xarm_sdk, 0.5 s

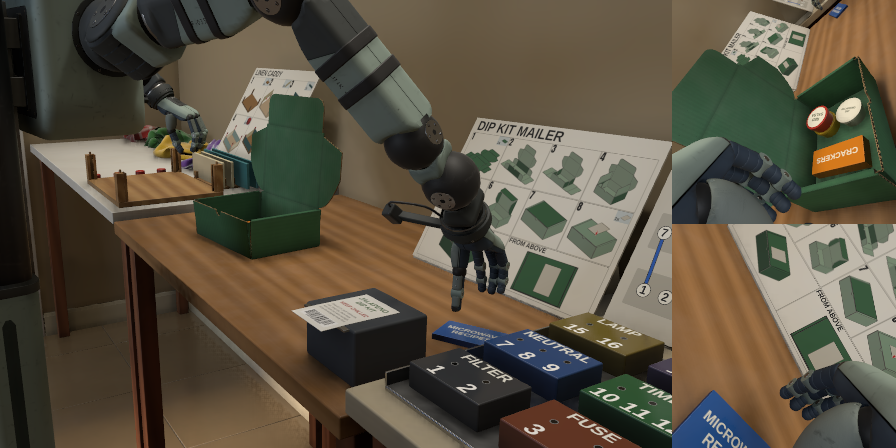R 394 -561 869, 1 0 -100, 96 27 1, 76, tips 12 -5 105, 18 83 106, 3 84 106, -11 84 102. L 356 257 981, 8 -10 -99, -57 81 -13, 20, tips 13 -23 104, 17 -55 105, 3 -56 106, -11 -56 102. Base. Camera -296 -1170 1198, 58 78 -25, 80 -60 0
right.set_servo_cartesian([394.3, -560.7, 868.5, 179.5, 0.2, 105.8])
right.set_gripper_position(797)
right.move_thumb(12.4, -4.8, 104.9)
right.move_index(17.7, 83.3, 105.6)
right.move_middle(3.2, 83.5, 105.5)
right.move_ring(-10.7, 84.3, 102.3)
left.set_servo_cartesian([356.1, 256.8, 981.2, -172.5, 0.2, -144.6])
left.set_gripper_position(210)
left.move_thumb(12.7, -23.0, 104.2)
left.move_index(17.4, -55.3, 105.0)
left.move_middle(3.1, -55.7, 105.6)
left.move_ring(-10.8, -56.1, 102.2)
base.move(0.0, 0.0, 0.0)

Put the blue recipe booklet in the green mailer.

right.set_servo_cartesian([400.4, -562.3, 825.8, 179.7, 0.1, 110.1])
right.move_thumb(12.4, -4.7, 105.0)
right.move_index(17.7, 83.3, 105.7)
right.move_middle(3.2, 83.7, 105.5)
right.move_ring(-10.6, 84.5, 102.3)
left.set_servo_cartesian([356.5, 256.4, 981.2, -172.5, 0.2, -144.6])
left.set_gripper_position(208)
left.move_thumb(13.1, -23.3, 104.9)
left.move_middle(3.1, -55.6, 105.6)
left.move_ring(-10.8, -56.5, 102.2)
